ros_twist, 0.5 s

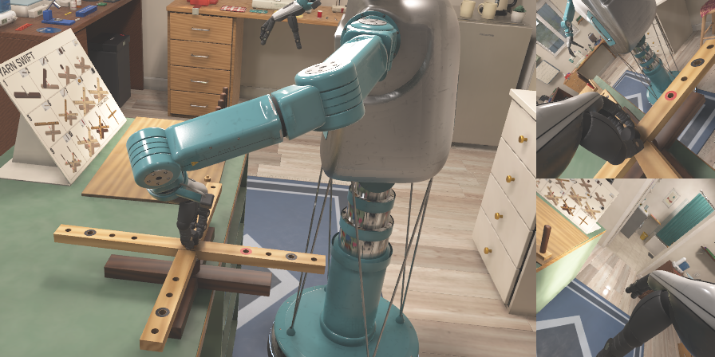R 348 -419 1016, 0 0 -100, 100 0 0, 96, tips 15 -12 123, 21 106 124, 4 106 125. L 326 569 897, 0 -1 -100, 8 100 -1, 20, tips 22 -29 123, 24 -64 125, 5 -64 125. Base. Camera 75 1348 1436, 14 -88 -46, -98 -19 8

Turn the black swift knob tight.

right_twist: {linear: {x: 0.000, y: 0.000, z: 0.000}, angular: {x: 0.00, y: 0.00, z: 0.00}}
right_gripper: {position: 0.096}
right_thumb: {thumb_x: 0.000, thumb_y: 0.000, thumb_z: 0.000}
right_index: {index_x: 0.000, index_y: 0.000, index_z: 0.000}
right_middle: {middle_x: 0.000, middle_y: 0.000, middle_z: 0.000}
left_twist: {linear: {x: 0.000, y: 0.000, z: 0.002}, angular: {x: 0.00, y: 0.00, z: -0.22}}
left_gripper: {position: 0.005}
left_thumb: {thumb_x: -0.005, thumb_y: 0.001, thumb_z: 0.000}
left_index: {index_x: 0.000, index_y: -0.002, index_z: 0.002}
left_middle: {middle_x: 0.000, middle_y: 0.000, middle_z: 0.000}
cmd_vel: {linear: {x: 0.000, y: 0.000}, angular: {z: 0.000}}
